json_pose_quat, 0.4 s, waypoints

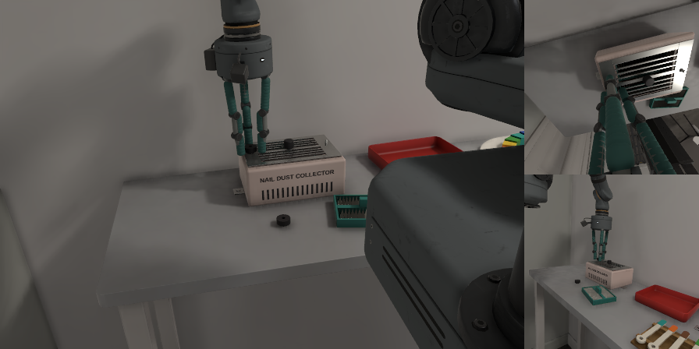R 587 245 100, 0 -1 -100, 52 -86 1, 31. Camera -187 321 417, 89 -11 -44, -15 -99 -5
{"arm": {"position": [0.587, 0.245, 0.100], "rotation": [0.004, 0.963, 0.268, 0.001], "gripper": 0.031}}

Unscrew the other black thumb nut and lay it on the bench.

{"arm": {"rotation": [0.002, 0.984, -0.178, 0.002]}}
